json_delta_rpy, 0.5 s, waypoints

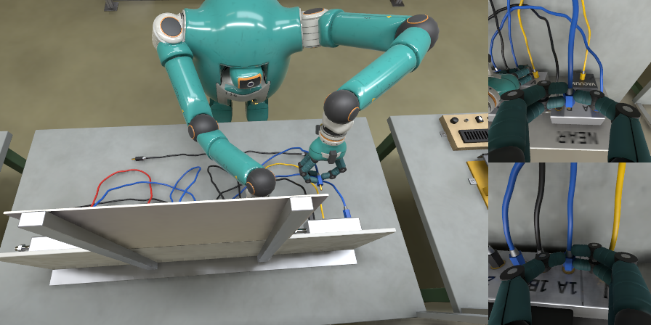R 637 -5 61, 23 -6 -97, -6 99 -8, 7, tips 0 -14 131, 12 10 130, -12 12 132. L 557 176 227, 32 -1 -95, 2 100 0, 9, tips 0 14 129, 12 -10 130, -12 -14 131. Base. Camera 836 -70 931, -43 6 -90, 7 100 3

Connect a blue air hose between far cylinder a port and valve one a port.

{"right": {"position": {"x": 15.4, "y": -0.3, "z": 0.2}, "rotation": {"roll": 0.2, "pitch": -0.2, "yaw": 0.3}, "grip": 0.00, "thumb": {"thumb_x": 0.0, "thumb_y": 21.0, "thumb_z": -15.3}, "index": {"index_x": 0.0, "index_y": -14.9, "index_z": -9.3}, "middle": {"middle_x": 0.0, "middle_y": -18.8, "middle_z": -11.3}}, "left": {"position": {"x": 1.1, "y": 0.1, "z": -0.6}, "rotation": {"roll": 0.0, "pitch": 0.1, "yaw": 0.0}, "grip": 0.00, "thumb": {"thumb_x": 0.0, "thumb_y": -14.0, "thumb_z": -9.1}, "index": {"index_x": 0.0, "index_y": 9.5, "index_z": -5.2}, "middle": {"middle_x": 0.0, "middle_y": 13.9, "middle_z": -7.5}}, "base": {"forward": -0.1, "left": 0.0, "turn_left": 0.0}}
